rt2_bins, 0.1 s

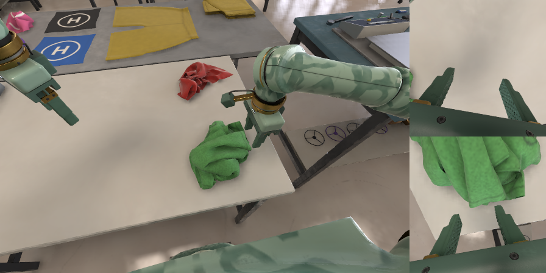R 401 -204 106, 1 0 -100, 100 0 1, 52. L 476 238 225, 0 -1 -100, 71 71 0, 70. Base. Head -12 56. Camera 155 -15 512, 55 -12 -83, -21 -98 0

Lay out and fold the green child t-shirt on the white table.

0 133 130 127 128 128 128 140 128 128 128 128 128 128 92 128 128 128 128 128
